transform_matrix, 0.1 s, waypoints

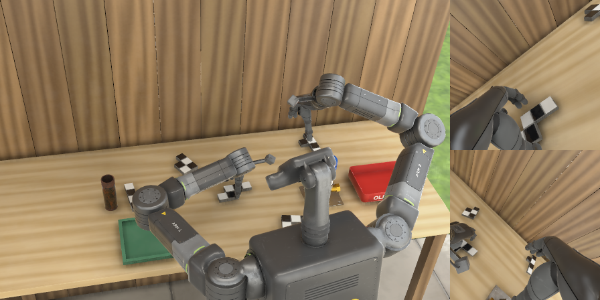R 487 -182 288, 0 0 -100, 100 0 0, 96, tips 15 -12 123, 21 106 124, 4 106 125, -13 107 122, -28 104 102. L 557 0 35, 0 0 -100, -100 9 0, 75, tips 15 -2 125, 24 -91 125, 6 -92 125, -10 -40 66, -21 -39 60. Base. Camera -776 575 1420, 71 -29 -65, -36 -93 2
right matrix: 0.001 1.000 -0.003 0.487 1.000 -0.001 0.002 -0.182 0.002 -0.003 -1.000 0.288; gripper: 0.096; thumb: 0.015 -0.012 0.123; index: 0.021 0.106 0.124; middle: 0.004 0.106 0.125; ring: -0.013 0.107 0.122; little: -0.028 0.104 0.102
left matrix: -0.087 -0.996 0.000 0.557 -0.996 0.087 0.000 0.000 0.000 0.000 -1.000 0.035; gripper: 0.075; thumb: 0.015 -0.002 0.125; index: 0.024 -0.091 0.125; middle: 0.006 -0.092 0.125; ring: -0.010 -0.040 0.066; little: -0.021 -0.039 0.060
base: 0.000 0.000 0.000

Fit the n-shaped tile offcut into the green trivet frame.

right matrix: 0.002 1.000 -0.002 0.487 1.000 -0.002 0.001 -0.181 0.001 -0.002 -1.000 0.287
left matrix: -0.086 -0.996 0.000 0.557 -0.996 0.086 0.000 0.001 0.000 0.000 -1.000 0.020; gripper: 0.067; thumb: 0.015 -0.006 0.125; index: 0.024 -0.086 0.125; middle: 0.007 -0.087 0.125; ring: -0.010 -0.041 0.066; little: -0.021 -0.038 0.060
